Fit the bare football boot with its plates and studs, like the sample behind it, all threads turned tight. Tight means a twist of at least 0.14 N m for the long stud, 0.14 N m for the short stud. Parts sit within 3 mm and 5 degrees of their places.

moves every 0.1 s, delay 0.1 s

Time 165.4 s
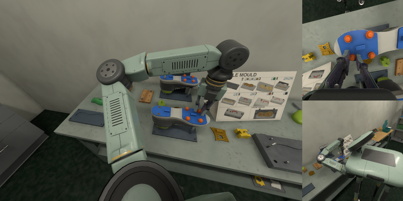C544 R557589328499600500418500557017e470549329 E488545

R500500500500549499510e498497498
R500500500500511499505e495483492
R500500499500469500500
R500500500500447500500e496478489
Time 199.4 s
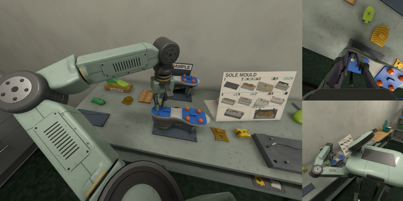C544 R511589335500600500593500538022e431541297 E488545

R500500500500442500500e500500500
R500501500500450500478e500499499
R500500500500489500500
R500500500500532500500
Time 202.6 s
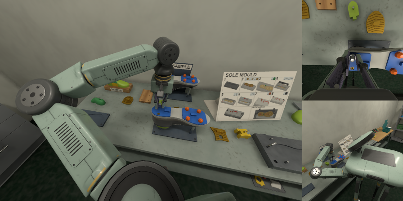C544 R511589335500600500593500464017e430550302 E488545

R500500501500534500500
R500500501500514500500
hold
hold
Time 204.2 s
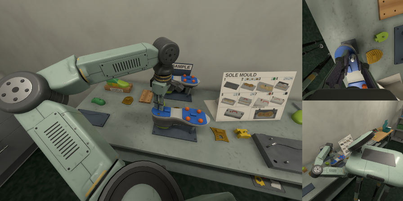C544 R511589335500600500538500593021e431541297 E488545

R500500499500554500500
R500500500500559500500e500517510
R500500500500558500500e500507504
R500500500500557500500e500502501
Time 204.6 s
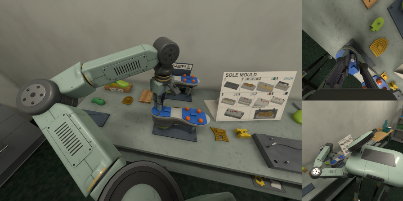C544 R511589335500600500584500554017e430549301 E488545

R500500500500557500500e500497498
R500500500500558500500e500498499
R500500500500557500500e499501500
R500500500500549500510
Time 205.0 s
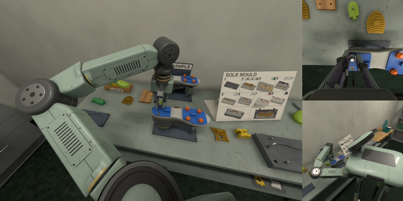C544 R511589335500600500593500463017e430550302 E488545

R500500500500511500506e500499499
R500500500500468500500
R500499500500447500500
R500499500500443500500
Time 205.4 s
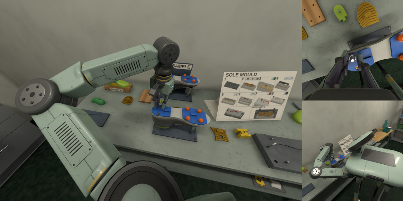C544 R511589335500600500590500456023e430548300 E488545

R500500500500442500500e500485491
R500500500500444500500e498500499
R500501500500442499500e499500499
R500501500500443500500e500498498
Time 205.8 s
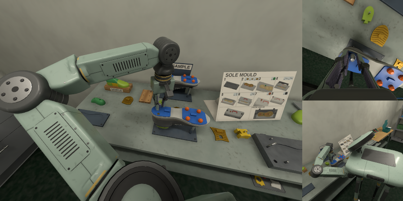C544 R511589335500600500593500537023e431541297 E488545

R500500500500444500500e500502501
R500499500500451500477e499505503
R500500500500489500500
R500500500500531500500
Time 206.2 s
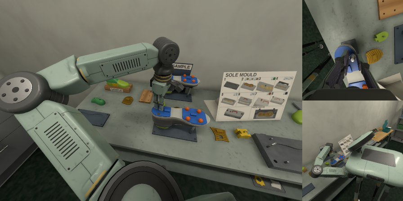C544 R511589335500600500535500594022e430543298 E488545

R500500500500553500500
R500500500500558500500e500517509
R500500500500558500500e500504502
R500500500500556500500e500498499
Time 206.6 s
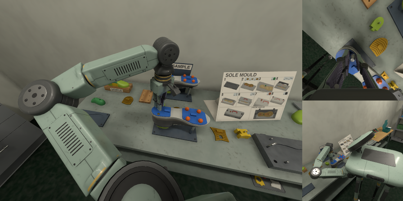C544 R512589335500600500590500544017e430550302 E488545

R500500500500556500500e500498499
R500500501500558500500e499499499
R500500501500557500500e500504502
R500500501500550500510
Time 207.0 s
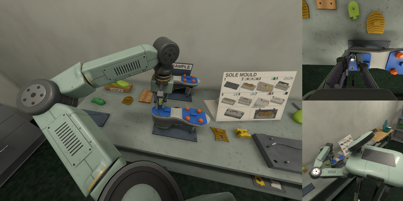C544 R511589335500600500596500474017e430550302 E488545

R500500501500511500505
R501500500500469500500e498483490
R500500499500447500500
R500499499500442500500
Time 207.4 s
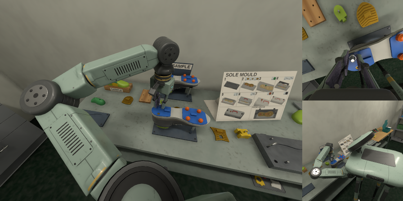C544 R511589335500600500590500455022e431549301 E488545

R500500501500443500500e500484490
R500500501500444500500e500491494
R500500500500442500500e500497498
R500500500500443500500e499502500
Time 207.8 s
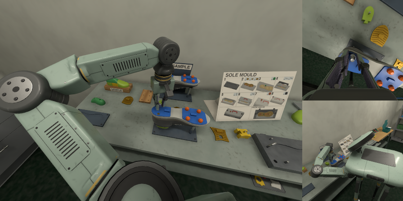C544 R511589335500600500593500537022e431541297 E488545

R500500500500443500500e499505502
R500500500500451500478e499503501
R500500500500489500500
R500500500500531500500
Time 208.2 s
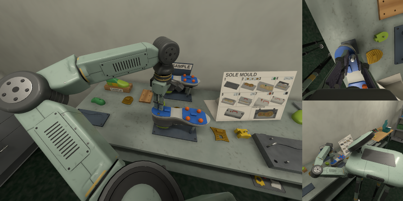C544 R511589335500600500538500592022e431541297 E488545

R500500499500552500500
R500500500500558500500e499516509
R500500500500557500500e500501501
R500500500500557500500e499501500
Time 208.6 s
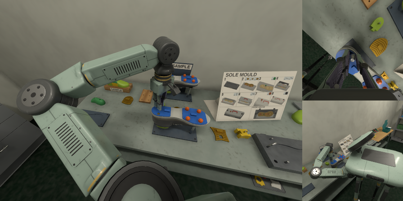C544 R511589335500600500584500554017e430550302 E488545

R500500500500558500500e500500500
R500500500500558500500e500502501
R500500500500557500500e500502501
R500500500500552500500e500509505
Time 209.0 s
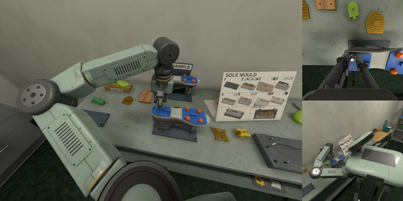C544 R511589335500600500596500473017e430550302 E488545

R500500500500534500500
R500500500500514500500
hold
hold
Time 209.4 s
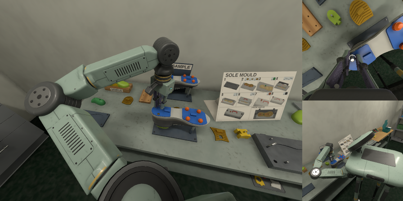C544 R511590335500600500571500429017e431553304 E488545

R500500500500476500510
R500500500500453500506
R500500500500443500500e500470482
R500500500500444499500
